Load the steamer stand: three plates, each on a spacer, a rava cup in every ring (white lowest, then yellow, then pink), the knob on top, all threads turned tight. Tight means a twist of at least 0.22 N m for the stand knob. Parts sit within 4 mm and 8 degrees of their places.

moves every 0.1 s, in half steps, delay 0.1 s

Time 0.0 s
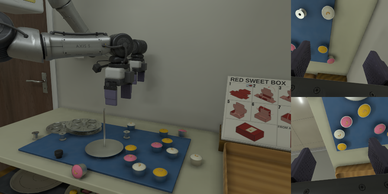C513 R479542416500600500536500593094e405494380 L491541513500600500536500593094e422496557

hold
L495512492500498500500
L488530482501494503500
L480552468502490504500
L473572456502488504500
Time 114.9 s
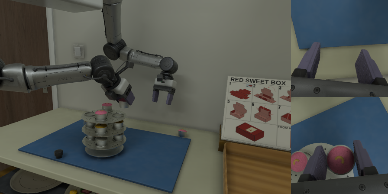C513 R481549446541571557581500442048e388518389 L524562483484596477416499554064e459498532

R476516503e475498498 L584566521524484485500
R491506501e492500498 L580570520525484487500
L577574517525484487500
L569576514525484487500
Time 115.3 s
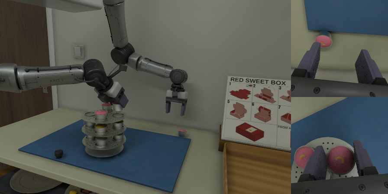C513 R476552447542571557581500441048e381518390 L542577488496600493410499543064e471504523

L547566511520488492500
L527552507512492496500
L511530504
hold
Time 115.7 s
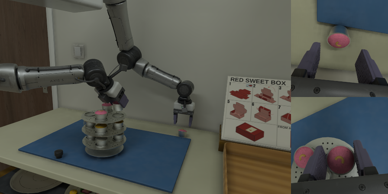C513 R477552447542571557581500441048e382518390 L551590490501600505407499536064e481509512

L500502500501500498500
L500500500
hold
R500502500 L500504500
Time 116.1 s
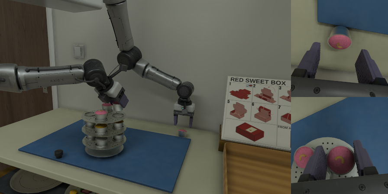C513 R477552447541571557581500441048e382518390 L551590490502600505407500536064e481509512

R500514500 L501528498
R500526500 L501550498
R501528498500502500500 L501550498
R500524500 L502534501
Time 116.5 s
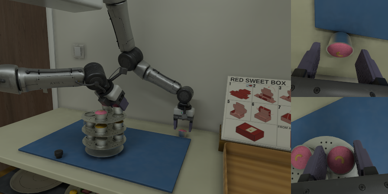C513 R477556447542571557581500441048e382518390 L551597489502600505406500535064e482510509

R499514502 L502516501
hold
hold
R500500500500500500510 L499500502500500500483
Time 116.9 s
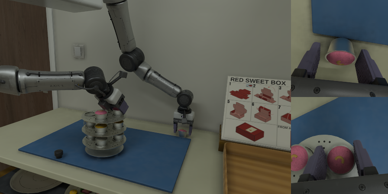C513 R477558447542571557581500441048e382518390 L552600489502600505407500536064e484511506

hold
hold
hold
hold
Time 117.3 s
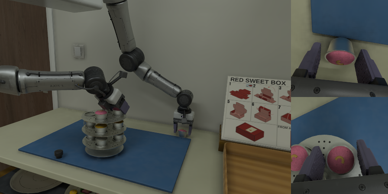C513 R477558447542571557581500441058e382518390 L551600490502600505407500536057e484511506

hold
R500496500 L498496499
R501476496 L495476496
R504452489502498501500e499500489 L489452494500502500500
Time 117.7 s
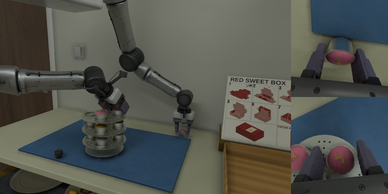C513 R477558447542571557581500441058e382518390 L551599489502600505407500536048e484511506

R509430471503496499500e506504475 L472430489503506499500
R515418454503494499500e514506465 L454420481505508497500
R519420437503494499500e523506455 L437422475505510497500
R524426426503494499500e529504444 L430428471505512497500
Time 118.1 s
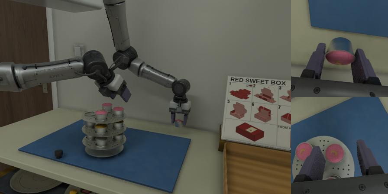C513 R479542440541570559582500443058e383518386 L544584486504600507408500540048e475509514

R527436418503492497500 L423434466507512498500
R526442414503492497500 L421438466507512498500e445486528
R527450410503492499500 L416444466505512497500e446486524
R529456413503492499500 L414446466505512497500e446486518
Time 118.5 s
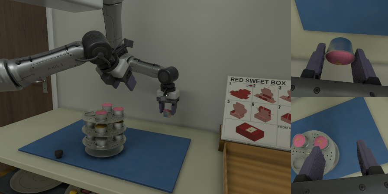C513 R484528422539568563585500448058e390519373 L527570480507599511412500548048e462506521

R524464428503492497500 L413450463505512497500e446486510
R516476444503494499500 L411452463505510497500e448488506
R509488471502496501500 L409456464505510497500e449488502
R503498490 L411460463505512497500
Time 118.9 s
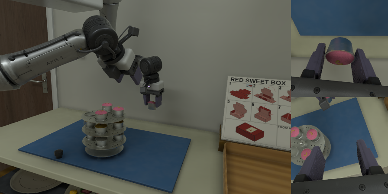C513 R489522407536566566588500452058e396517360 L509559472510598515416501555048e450503524

L411462463505512497500
L407464461505512497500
L407466461506512496500e452488493
L407470461506512496500e454488491
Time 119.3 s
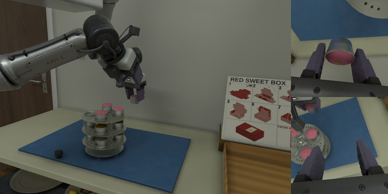C513 R489522407535566566588500453058e397517359 L489551463514597517422500562048e438500523

L406474459506512496500e450488486
L404478458506514496500e449488481
L406486459506514496500e451488482
L406494461506514496500e454488481
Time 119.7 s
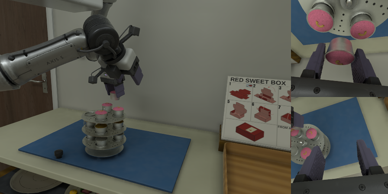C513 R489522407535566566588500453058e397517359 L469545455520596520428501570048e428497521

L407510461506514496500e458490480
L415526464506516494500e467494479
L441540474e482498484
L469546486501504498500
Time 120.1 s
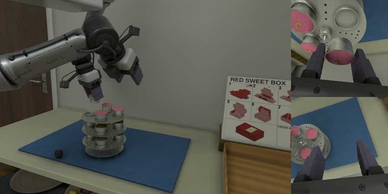C513 R489522407535566566588500453058e397517359 L449550446527594522437500577048e418495515

L490532497
hold
L500500500499500502500
hold
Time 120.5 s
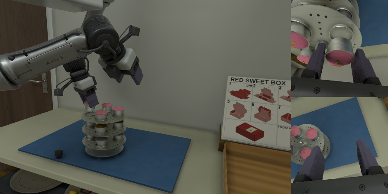C513 R489522407535566566588500453058e397517359 L447554446527594521437500578048e418496514

L500502500
L500514500
L500526500
L500528500
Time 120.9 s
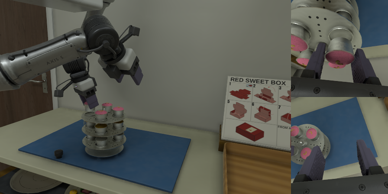C513 R489522407535566566588500453058e397517359 L447556446527594521437500578048e418496514

L500524500500500500510
L500514500
hold
hold
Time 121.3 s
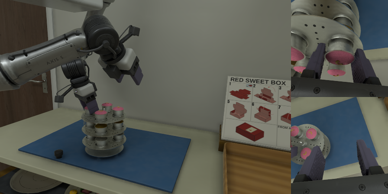C513 R489522407535566566588500453058e397517359 L447560446527594522437500578048e419497513

hold
hold
L500496500
L498476499
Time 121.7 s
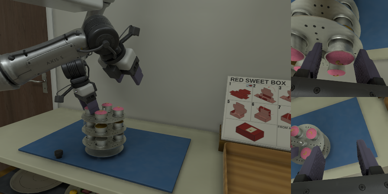C513 R489522407535566566588500453058e397517359 L447560446527594522437500578058e419497513

L493456496499500502500e494494506
L472448482493500508500
L453456470489500515488
L435496460486500518500
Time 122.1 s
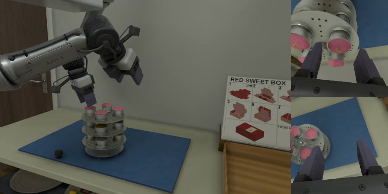C513 R489522407535566566588500453058e397517359 L442550442521596517437500578058e415494513

L432542457486500518500
L435570460486500517500e497512476
L445580463487500513500e507518477
L454586468490500511500e511520474
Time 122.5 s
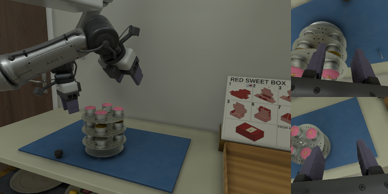C513 R489522407535566566588500453058e397517359 L430560434510599508437500578046e413495510

L456590473489500513500e512520470
L465592478490500511500e516524471
L474592483492500510500e520526471
L485578489496500507500
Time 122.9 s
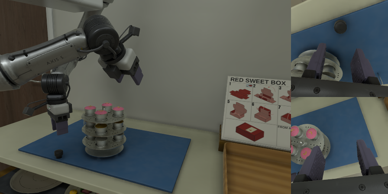C513 R489522407535566566588500453058e397517359 L420582428501600501437500578046e416501502

L493558496
L496530499
L500510500
hold
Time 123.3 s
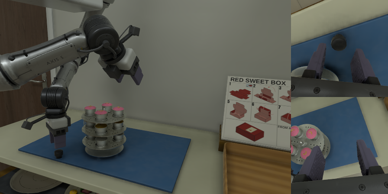C513 R489522407535566566588500453058e397517359 L419590428500600500437500578046e418503498

hold
L501522498
L501544498
L501544498
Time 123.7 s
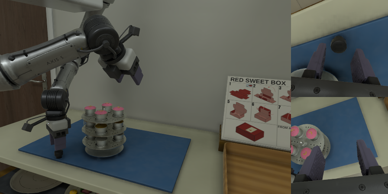C513 R489522407535566566588500453058e397517359 L419595428500600500437500578046e419505496

L500530500
L500516500
hold
hold
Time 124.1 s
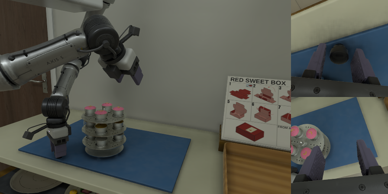C513 R489522407535566566588500453058e397517359 L419599427500600500437500578046e420506494

L500500500500500500481
hold
hold
hold
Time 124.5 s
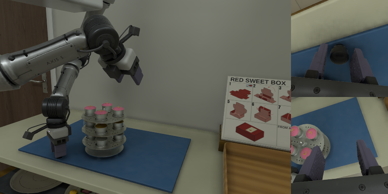C513 R489522407535566566588500453058e397517359 L419599427500600500437500578037e420506494

hold
hold
L500498500
L500494500500500500497
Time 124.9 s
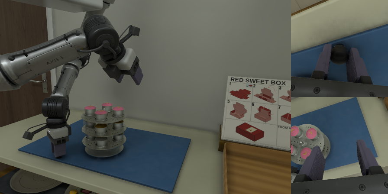C513 R489522407535566566588500453058e397517359 L420599427500600500437500578030e420506494

L499488502e505500510
L499474502e501496517
L504456501
L506430502
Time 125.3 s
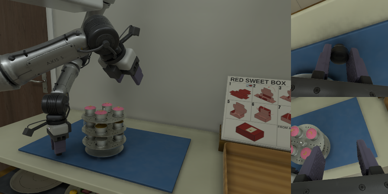C513 R489522407535566566588500453058e397517359 L420595428500600500437500578030e420505496

L513408506
L520400509e486474542
L526402511e493478540
L534404513
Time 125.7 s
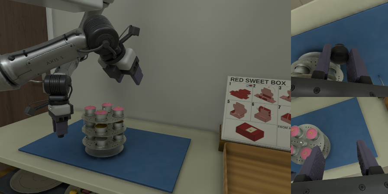C513 R489521407535566566588500453058e397517359 L423575429500600500437500578030e416500504

L539404517
L548410520
L556414522e512492529
L563422527e522500528
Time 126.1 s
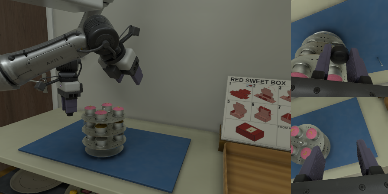C513 R489522407535566566588500453058e397517359 L432555433500600500437500578030e415496511

L572430530
L580444532500500500500
L586460534
L584500534
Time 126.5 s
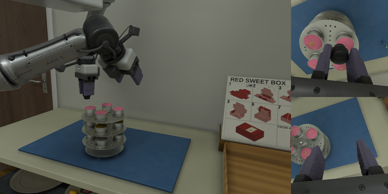C513 R489522407536566566588500453058e397517359 L450540440500600500437500578030e422497517

L572536530e554514522
L546554519
L520552509
L504532501
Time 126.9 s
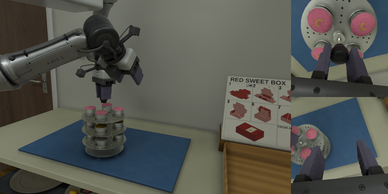C513 R489522407536566566588500453058e397517359 L461550445500600500437500578030e430499520

hold
hold
hold
hold
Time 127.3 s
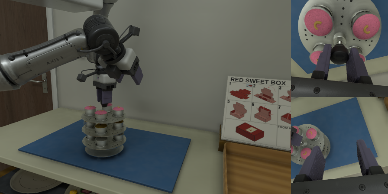C513 R489522407535566566588500453058e397517359 L461551445500600500437500578030e430499520

hold
L500504500
L498508499
L498510499
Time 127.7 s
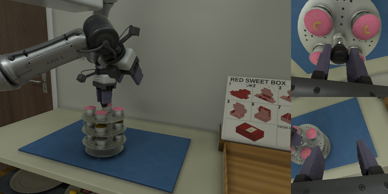C513 R489522407535566566588500453058e397517359 L461552445500600500437500578030e430499520

L500510500
L500510500
L500512500
L500512500
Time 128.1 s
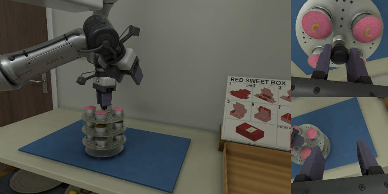C513 R489522407535566566588500453058e397517359 L460554445500600500437500578030e430499520

L500508500
hold
L500504500
hold
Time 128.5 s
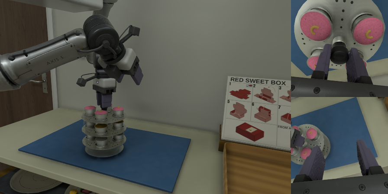C513 R489522407535566566588500453058e397517359 L461555445500600500437500578030e430499520

hold
L500500500
hold
hold
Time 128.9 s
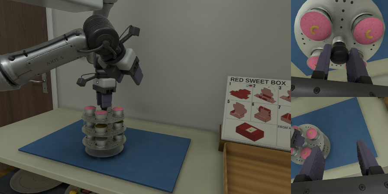C513 R489522407535566566588500453058e397517359 L461555445500600500437500578030e430499520

hold
hold
hold
L500500500500516500500
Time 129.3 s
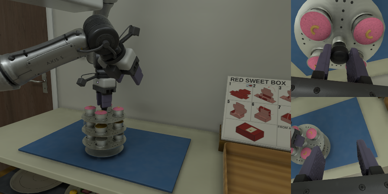C513 R489522407535566566588500453058e397517359 L461555445500600500437500578030e430499520

L500500500500532500500
L500500500500536500500
L500500500500536500500
L500500500500536500500
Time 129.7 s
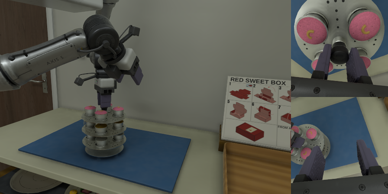C513 R489522407536566566588500453058e397517359 L461555445500600500455500589030e435500522

L500500500500540500500
L500500500500566500500e574508518
L500500500500594500500
L500500500500606500500
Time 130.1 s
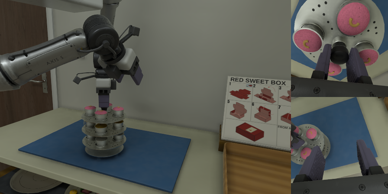C513 R489522407536566566588500453058e397517359 L461555445500600500496500600030e446501525

L500500500500608500500
L500500500500608500500e604500496
L500500500500608500500
L500500500500608500500
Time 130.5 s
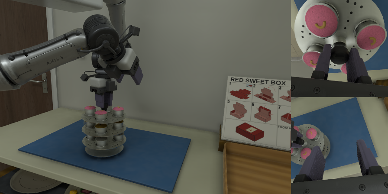C513 R489521407536566566588500453058e397517359 L461555445500600500569500572030e469502526

L500500500500608500500
L500500500500608500500
L500500500500608500500
L500500500500608500500
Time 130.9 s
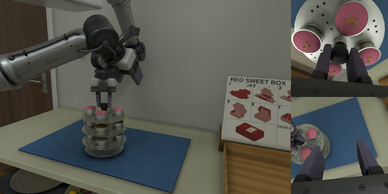C513 R489522407536566566588500453058e397517359 L461555445500600500600500499030e486502522

L500500500500608500500
L500500500500610500500
L499500502500608500500e565490462
L499500502500608500500
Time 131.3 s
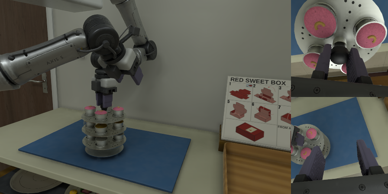C513 R489522407536566566588500453058e397517359 L461555445500600500561500421030e504499513

L499500502500608500500
L499500502500608500500
L499500502500608500500
L499500502502610501500
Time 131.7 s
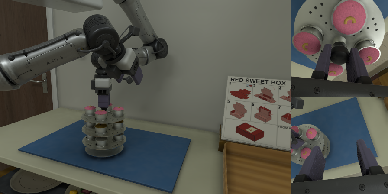C513 R489522407536566566588500453058e397517359 L461555445500600500494500400030e513498507

L499500502500608500500
L499500502500608500500
L499500502500608500500
L499500502500608500500
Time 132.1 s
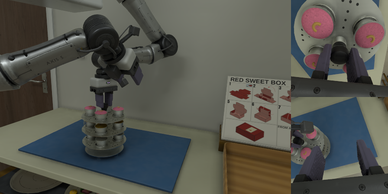C513 R489522407536566566588500453058e397517359 L460555445500600500424500436030e522494496

L499500502500608500500
L499500502502610501500
L499500502501608498500e525484443
L499500502501608498500
